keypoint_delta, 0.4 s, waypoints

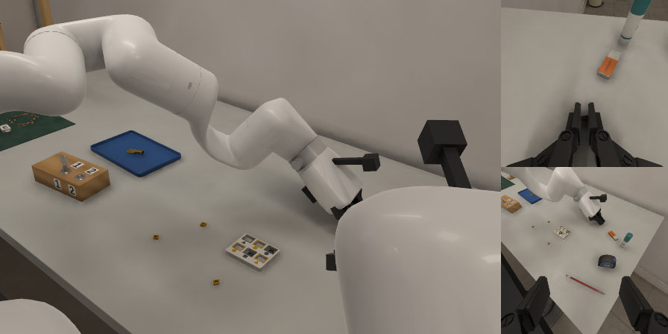R 148 282 332, -2 59 81, 100 1 2, 89. L 227 529 726, 67 64 -39, -50 0 -87, 9. Camera 556, 1 50 87, 100 -2 0

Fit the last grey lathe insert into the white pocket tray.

L500501500502500504498500496
